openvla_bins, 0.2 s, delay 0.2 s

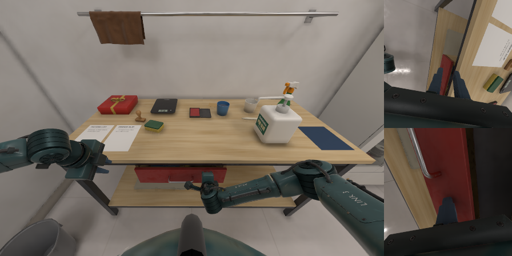R 64 248 642, -1 1 100, 0 -100 1, 0. L -312 139 464, -1 48 88, 0 -88 48, 24. Base. Head 0 38. Camera 1216, 0 -79 -62

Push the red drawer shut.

128 126 130 128 128 128 0 128 128 128 128 128 128 56 128 128 128 128 128
